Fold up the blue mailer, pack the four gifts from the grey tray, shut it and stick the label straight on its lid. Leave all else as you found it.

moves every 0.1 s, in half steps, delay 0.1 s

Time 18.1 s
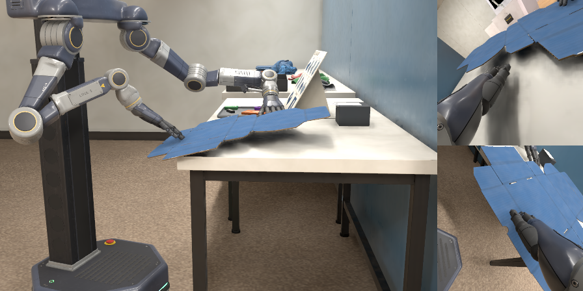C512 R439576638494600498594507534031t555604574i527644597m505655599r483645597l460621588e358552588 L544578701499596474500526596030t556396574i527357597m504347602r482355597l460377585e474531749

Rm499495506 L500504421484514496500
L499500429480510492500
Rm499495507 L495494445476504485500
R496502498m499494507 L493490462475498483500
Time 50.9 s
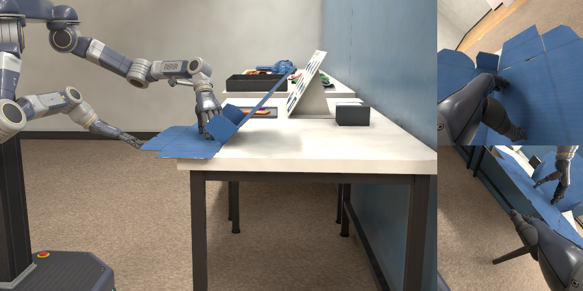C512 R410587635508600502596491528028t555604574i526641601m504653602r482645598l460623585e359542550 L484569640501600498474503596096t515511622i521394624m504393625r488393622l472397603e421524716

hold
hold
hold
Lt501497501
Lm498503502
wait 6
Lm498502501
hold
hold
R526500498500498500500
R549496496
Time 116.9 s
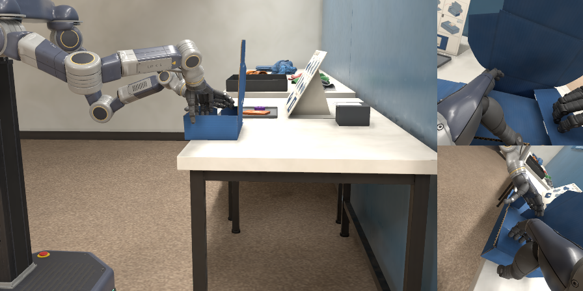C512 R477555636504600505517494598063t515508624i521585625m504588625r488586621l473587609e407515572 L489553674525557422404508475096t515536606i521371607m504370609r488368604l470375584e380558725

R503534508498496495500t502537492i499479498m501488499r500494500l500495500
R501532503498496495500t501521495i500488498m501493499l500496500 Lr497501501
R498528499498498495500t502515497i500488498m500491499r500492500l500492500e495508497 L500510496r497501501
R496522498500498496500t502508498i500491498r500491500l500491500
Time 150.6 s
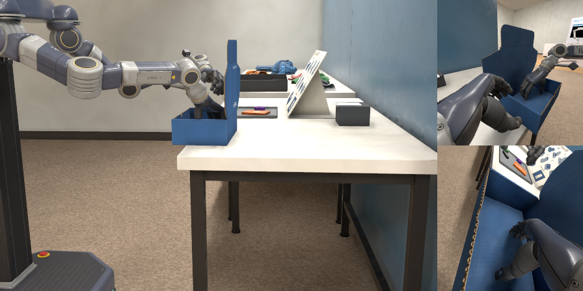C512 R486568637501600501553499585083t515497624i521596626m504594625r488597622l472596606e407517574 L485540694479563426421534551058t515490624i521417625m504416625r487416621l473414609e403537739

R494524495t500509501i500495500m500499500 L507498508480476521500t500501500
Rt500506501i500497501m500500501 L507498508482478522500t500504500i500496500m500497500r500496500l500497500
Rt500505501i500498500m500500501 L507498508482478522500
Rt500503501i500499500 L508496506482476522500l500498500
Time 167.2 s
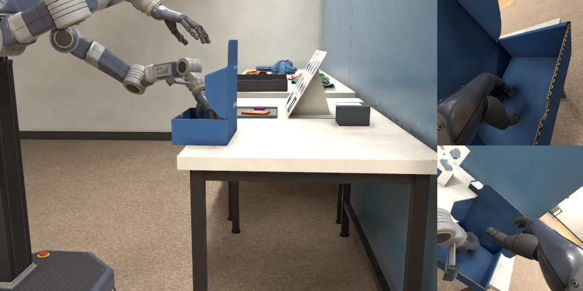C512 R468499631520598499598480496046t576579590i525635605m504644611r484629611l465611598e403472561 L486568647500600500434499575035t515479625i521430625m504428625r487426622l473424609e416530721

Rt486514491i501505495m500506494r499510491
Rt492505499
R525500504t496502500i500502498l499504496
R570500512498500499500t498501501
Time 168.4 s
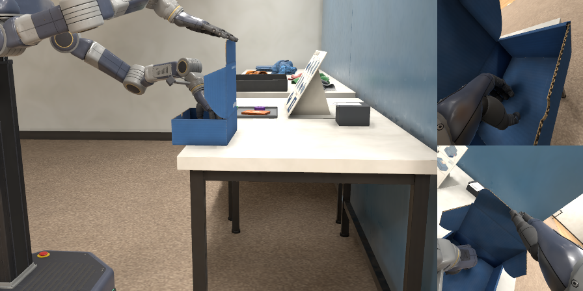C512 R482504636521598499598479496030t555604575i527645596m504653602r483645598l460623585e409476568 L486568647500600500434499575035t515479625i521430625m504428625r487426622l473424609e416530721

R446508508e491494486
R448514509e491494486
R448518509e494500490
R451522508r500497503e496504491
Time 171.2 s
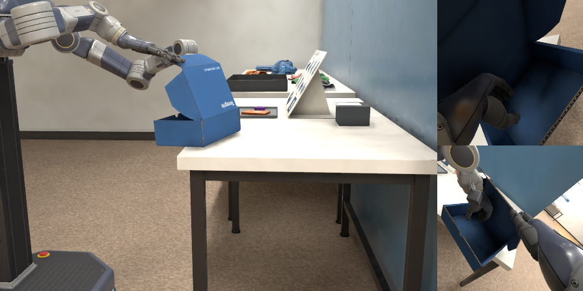C512 R442523619525597500597475502032t555604575i527647592m504655600r482645598l460623585e387486541 L482547650500600500432500574038t515480625i521427625m504427626r487426622l473424609e419524726

R454604501499488502500i499497504m500500499e473560482 L434456540493482492500e492498525
R464614513499492506500i499495506m500496506r501498502e492564498 L417488551492474489500e445554557
R479630527501494516500i500492510m501492511r501496506e517568515 L412504556489470487500e427570554
R494644537i501489515m503488518r503490515e533570533 L412510556490470488500
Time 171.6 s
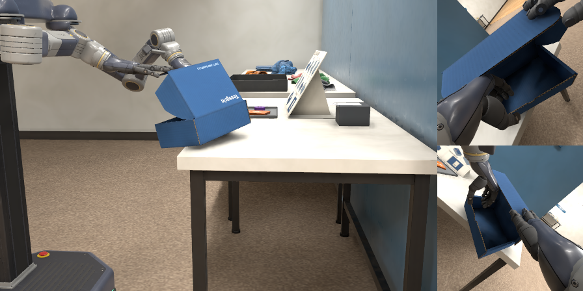C512 R435538621537593503593463507040t555604575i526650588m502668579r477658576l460623585e383499539 L465541659510599494421511560038t515480625i521427625m504427625r487426622l473424609e408533737

R505648543i501490513m503484525r505487521e540564544 L415512555492470489500
R507588533i500498503m500492510r501494507 L417520551490470488500
R495534518i500501499m500498503r500498503 L418534545492472489500
Rm499501499 L436556532495480493500
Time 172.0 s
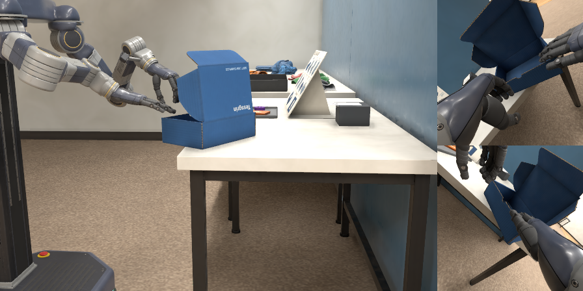C512 R435560628525597502596475509028t555604575i526642599m505651604r483644597l460623585e389510546 L448546670520597491411522540038t515480625i521427625m504427625r487426622l473424609e386549742

Ri500502498 L470584514e380558480
L495578502500498500500e416532483
L501540498e464512490
L498510499
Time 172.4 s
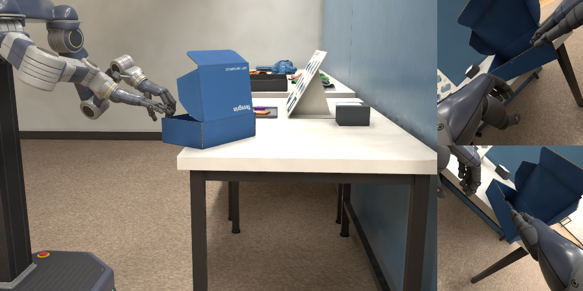C512 R435560628524597502597475509030t555604575i527644597m504653602r483645598l460623585e389509546 L445560672522597490410524536038t515480625i521427625m504427625r487426622l473424609e367557738

hold
hold
R497500501
hold
R496500498 L498500504
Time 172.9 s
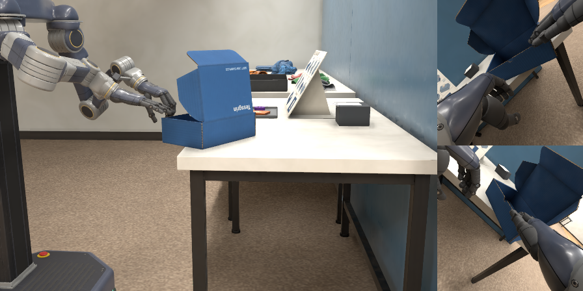C512 R435560628524597502596475509030t555604575i527644597m504653602r483645598l460623585e389509546 L444560672522597491410524537038t515480625i521427625m504427625r487426622l473424609e367557738

hold
L497498501
hold
hold
hold
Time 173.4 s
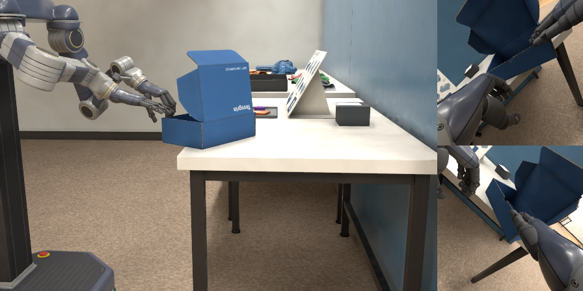C512 R435560627524597502596475509030t555604575i527644597m504653602r483645598l460623585e389509545 L444560672522597491410524537038t515480625i521427625m504427625r487426622l473424609e367557738

Lt500503500i500495501m500498500r500501500
Lt500513501i501485502m500490502r501512495l501507499
Lt500524500i502474500m501478501r502530476l503523490
Lt500528498i502474498m502472500r502532456l506537469
Lt500521497i501484498m502477499r502519453l505529455
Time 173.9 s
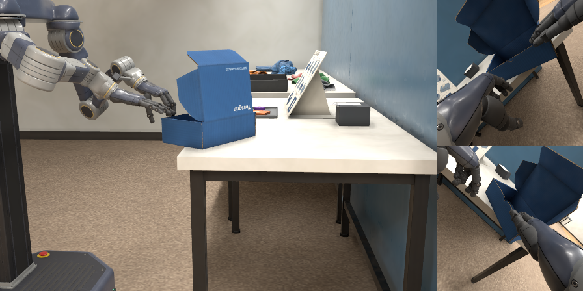C512 R435560627524597502596475509030t555604575i527644597m504653602r483645598l460623585e389509545 L444560672522597491410524537082t515501625i523402626m505407627r489455598l476448599e367557738

Li501492498r501505469l502513463
Ll500502482
Lr500499497l501500496
Lr500500498l501500498
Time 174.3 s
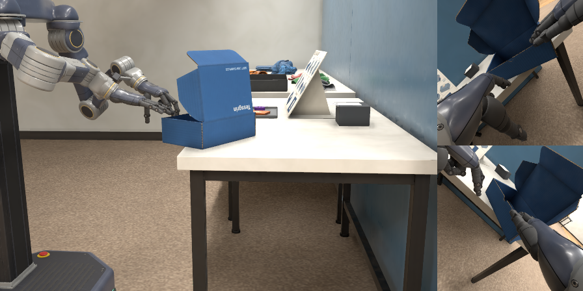C512 R435560627524597502596475509030t555604575i527644597m504653602r483645598l460623585e389509545 L444560672522597491410524537096t515512623i524397625m506394626r490460567l479462562e367557738

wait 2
Ll500500499
Rt509494503i500496505m500498502r500499501
Rt523470518i499486514m501489510r501479516l501494506
Rt517440537i498477520m502476518r503434521l505464519 Ll500499499
Rt485415546i498469522m502462520r506403490l515427505
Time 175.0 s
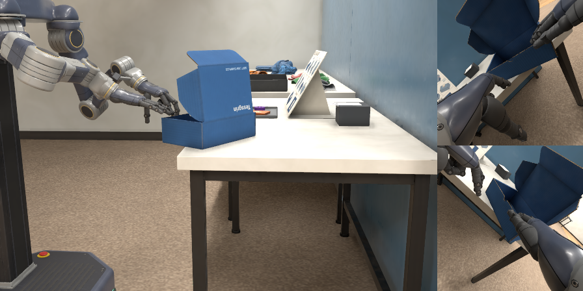C512 R435560627525597502596475509037t570590584i526636606m505647608r483634607l460619589e389509545 L444560672522597491410524537096t515512623i524397625m506394626r490460566l479462560e367557738

Rt446411534m501464514r505416459l517425473
Rt444438515i499484508r504459452l509452460
Rt466466500l506486467
Rt488487497r501499492l504500487
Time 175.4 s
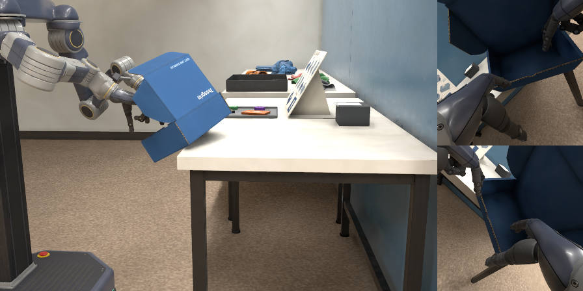C512 R435560627524597502596475509096t525495625i524608623m506608626r489540574l477538568e389509545 L444560672522597491410524537096t515512623i524397625m506394626r490460566l479461560e367557738

Rt493495498r500500494
hold
hold
hold
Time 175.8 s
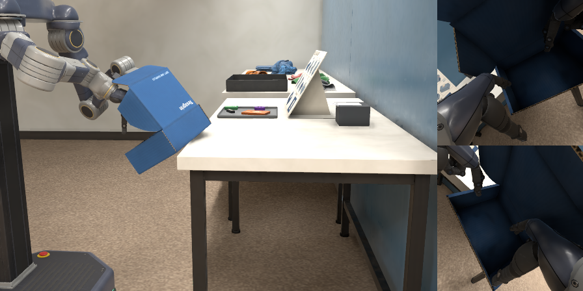C512 R435560627525597502596475509096t516488623i524606624m506607626r490540567l479539560e389509545 L444560672522597491410524537096t515512623i524397625m506394626r490460566l479461560e367557738

hold
hold
hold
hold
hold
hold
Lm500500499
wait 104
L491506495498502495500t500497501i500501500m500502500
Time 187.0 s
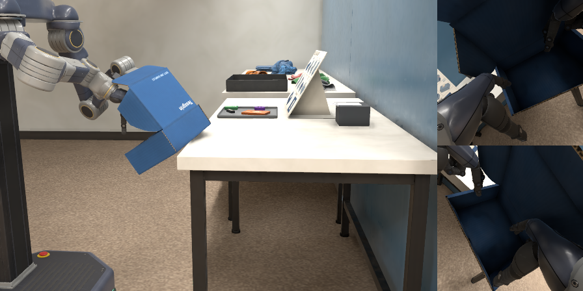C512 R435560627525597502596475509096t515487623i524606624m506607626r490540566l479539560e389509545 L444560672522597491410524537096t515512623i524396625m506394625r490460566l479461560e367557738

L484510487497504489500t500495501i500503500m500505500
L481510484496504487500t500490503m500503501
L484510483496504487500t500494501m500504501
L486512484497504489500i500498498m500504500e473496513
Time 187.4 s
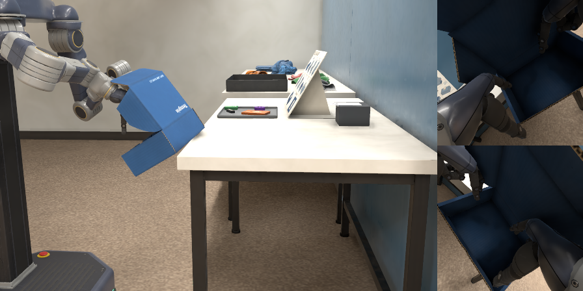C512 R435560627525597503596475509096t515487623i524606624m506606626r490540566l479539560e389509545 L442562669529595488413532538091t515506625i523403627m506398625r490460566l479461560e358558738

L485514485497506489500i500498499m500504500e477492518
L489514487497504489500m500504500e483488527
L489514490495504488500t500495499i501501498m500505500e491484531
L489514490495504488500t500499499i501503498e493482530
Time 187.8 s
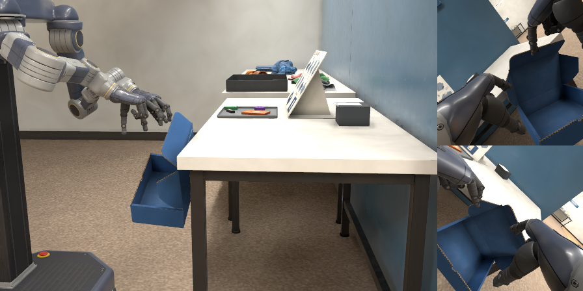C512 R435560627524597502596475509096t515487623i524606624m506606626r490540566l479539560e389509545 L440564666537592484417540540084t515503625i523405627m506403625r490460566l479461560e354555744

L491514491497504489500t500498499i501494498m500505500e493484526
L493514492496504491500t500496500i500489499m500505500e494486520
L493514492496504491500t500495500m500505500e496490516
L496514491497504492500t500494500m500505500e499492511
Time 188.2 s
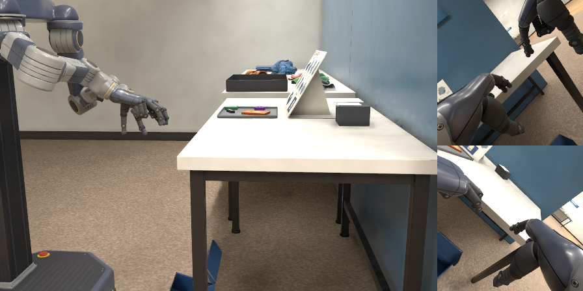C512 R435560627524597502596475509096t515487623i524606624m506606626r490540566l479539560e389509545 L439568664543588480422547541081t515499624i524397625m506409625r490460566l479461560e353553748

L498514495498502495500t500495500m500505500e503494508
L500512496t500495500m500505500e505496507
L502512496499502497500t500495500m500505500e509496505
L505512498t500496500m500505500e509496505
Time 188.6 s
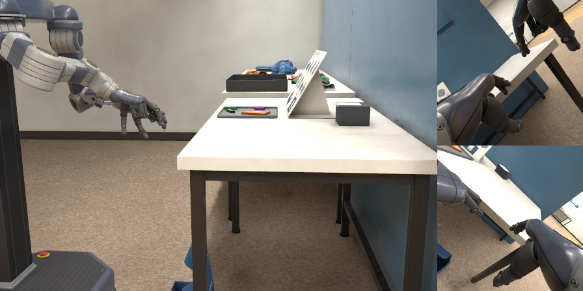C512 R435560627524597502596475509096t515487623i524606624m506606626r490540566l479539560e389509545 L439571662546586479424551542072t515493624i524397625m506415625r490460566l479461560e354551750

L505512498500500500500t500496500m500505500e512498502
L505512498t500496500m500505500e512498502
L507512499t500496500m500505500e512498502
L507512499t500497500m500504500e507500499
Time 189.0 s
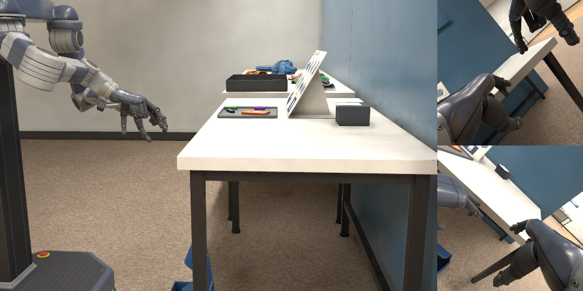C512 R435560627524597502596475509096t515487623i524606624m506606626r490540566l479539560e389509545 L441573662546586478425551542064t515488624i524398625m506421625r490460566l479461560e356551751

L506512501t500493500m500505500e502504496
L505512498t500497500i500501501m500502500e501504494
L505512498t501486498i500508502m500507498r500499498l500500498e501504494
Lt500498500i500506500m500502500r500499500l501500500e502502496
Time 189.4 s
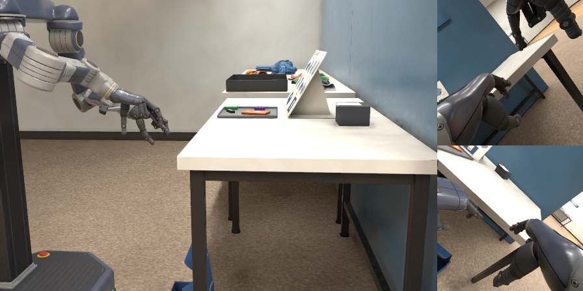C512 R435560627524597502596475509096t515487623i524606624m506606626r490540566l479539560e389509545 L442576662546586479425551542056t515483624i524398626m506426625r490460566l479461560e356551750

Lt500498500i500510499r500500501
Li500507499l500500501
Lt500499500i500502499m500504500
Li500504500m500505500
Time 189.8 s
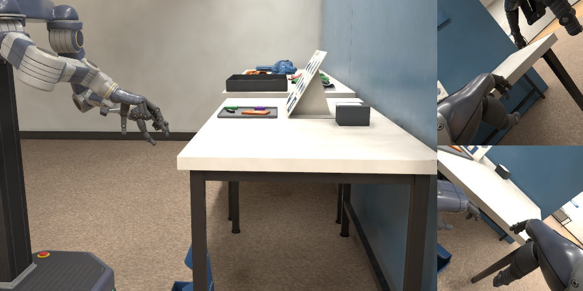C512 R435560627524597502597475509096t515487623i524606624m506606626r490540566l479539560e389509545 L443577661546586479425551542045t515479624i523410626m506428625r490460566l479461560e357552750

L498500499t500498500i500504500m500505500
Lt500498500i500505500m500505500
Lt500498500i500505500m500505500
Lt500503500i500505500m500505500
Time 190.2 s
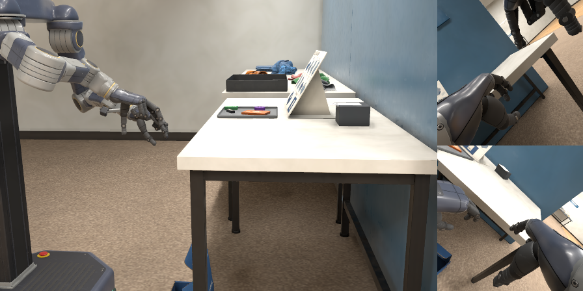C512 R435560627524597502596475509096t515487623i524606624m506606626r490540566l479539560e389509545 L443577661546586479425551542038t515477624i523414625m506434625r490460566l478461560e356552749

Li500505500m500505500
Li500505500m500505500
Li500505500m500505500
Li500505500m500505500
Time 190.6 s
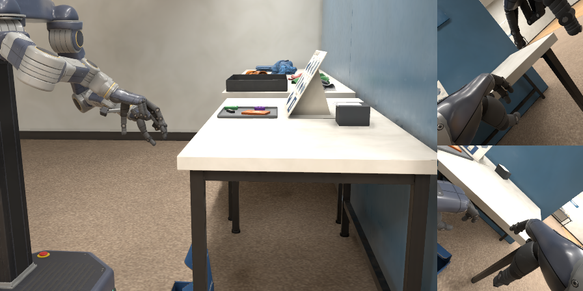C512 R435560627524597502596475509096t515487623i524606624m506606626r490540566l479539560e389509545 L443577661546586479425551542035t515480624i523420625m506441625r490460566l478461560e356552749

Li500505500m500505500
Li500505500m500505500
Li500505500m500505500
Li500505500
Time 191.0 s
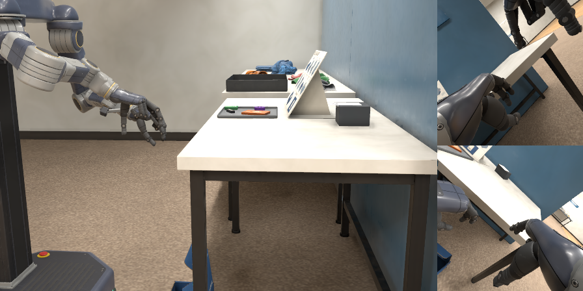C512 R435560627524597502596475509096t515487623i524606624m506606626r490540566l479539560e389509545 L443577661546586479425551542029t515480624i523426625m506447626r490460566l478461560e356552749

Li500505500
Li500505500
Li500505500
Li500505500
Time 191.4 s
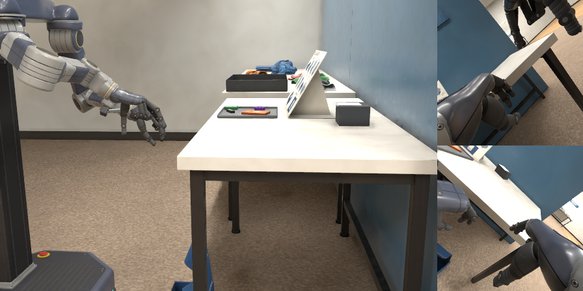C512 R435560627524597502596475509096t515487623i524606624m506606626r490540566l479539560e389509545 L443577661546586479425551542025t515480624i523432625m506449625r490460566l478461560e356552749

Li500505500
Li500505500
Li500505500
Li500506500
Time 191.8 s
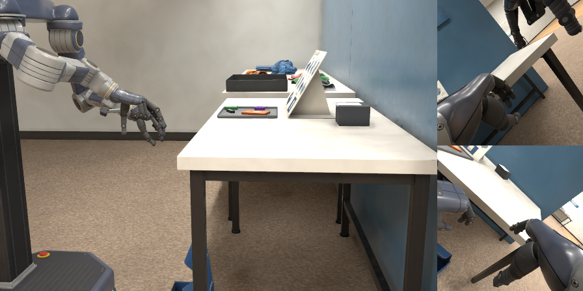C512 R435560627524597502596475509096t515487623i524606624m506606626r490540566l479539560e389509545 L443577661546586479425551542021t515480624i523438626m506449625r490460566l478461560e356552749

Li500506500
Li500506500
Li500506500
Lt500494500i500502499m500502499
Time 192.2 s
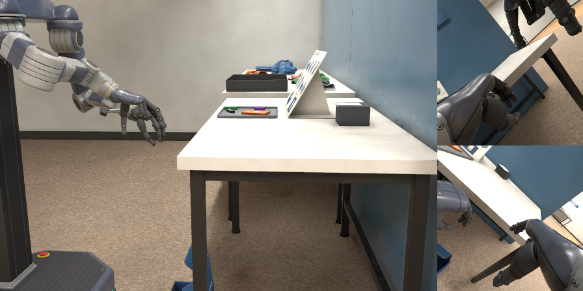C512 R435560627524597502596475509096t515487623i524606624m506606626r490540566l479539560e389509545 L443577661546586479425551542018t515480624i524445626m506449625r490460566l478461560e356552749

Lt501482497i499506497m499507496r500500498l501500498
Lt500492500i500502500m501500500r500500499l501500500
Lt500495501m500498501r500499500
Lt499499501m501496502r500500501
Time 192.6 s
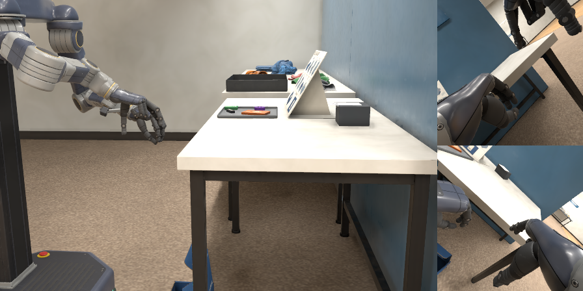C512 R435560627524597502596475509096t515487623i524606624m506606626r490540566l479539560e389509545 L443577661546586479425551542003t516469623i523449625m506452624r490460565l479461559e356552749

Lt499496501
Lt500494500
Lt500494500
Lt500493500
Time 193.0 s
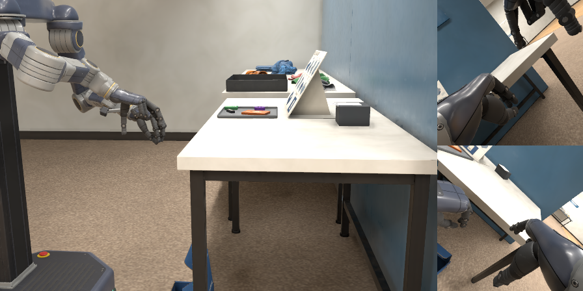C512 R435560627524597502596475509096t515487623i524606624m506606626r490540566l479539560e389509545 L443577661546586479425551542001t515465625i524449626m507450625r490460566l479461560e356552749

Lt500494500
Lt500495500
Lt501489496i499505498m499505498r500500499l500500499
Lt502479491i497511496m499510495r500500497l500500497
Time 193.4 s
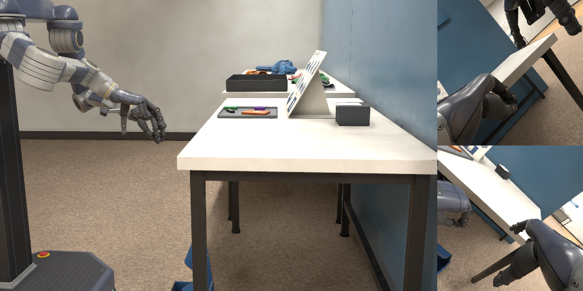C512 R435560627524597502596475509096t515487623i524606624m506606626r490540566l479539560e389509545 L443577661546586479425551542000t515459625i524450626m506449625r490460566l479461559e356552749

Lt503477490i497512495m499511494
Lt502485493i498508496m499507496r500500497l501500497
Lt500496498i499502499m498501499r500500497l501499498
Lt500500499i499500500m498499500r500500497l501499498
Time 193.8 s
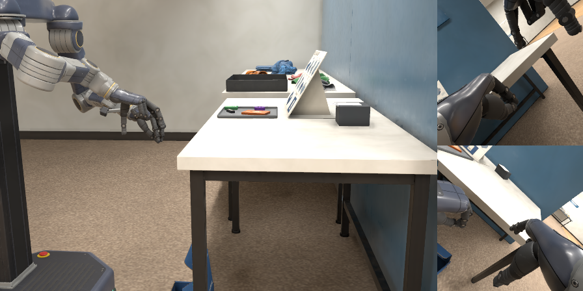C512 R435560627524597502596475509096t515487623i524606624m506606626r490540566l479539560e389509545 L443577661546586479425551542000t516457623i524450625m507451625r490460562l479460556e356552749

Lt500499499r500500497l500500498
Lr500499498l500500498
Lm500501500l500500499
Lr500499500
Ll500500501
Li500502499
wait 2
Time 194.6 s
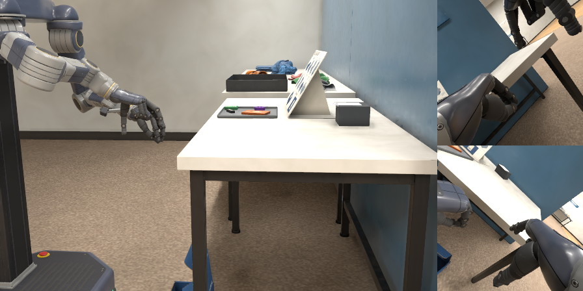C512 R435560627524597502596475509096t515487623i524606624m506606626r490540566l479539560e389509545 L443577661546586479425551542000t515458623i524450625m506450625r490459560l479460554e356552749

hold
hold
hold
Lm500501499
Li499502499
hold
Lt501497500m500501500
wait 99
B497499500
B487496500
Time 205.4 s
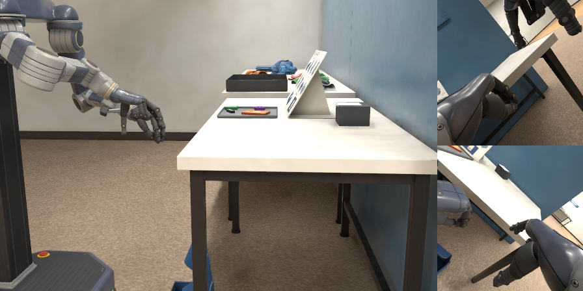C512 R435560627524597502597475509096t515487623i524606624m506606626r490540566l479539560e388509545 L443577661546586479425551542000t516458624i524450625m506450625r490459560l479460554e356552749

B472492500
B461488500
B457487500
B463489500
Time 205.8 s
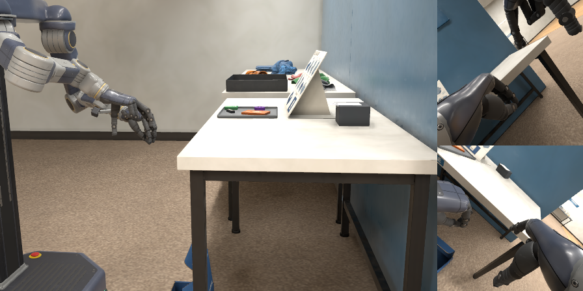C512 R421560625525597502596475509096t515487623i524606624m506606626r490540566l479539560e373509542 L429577659546586478425551542000t516458624i524450625m506450625r490459560l479460554e341551747

B476493500
hold
hold
hold
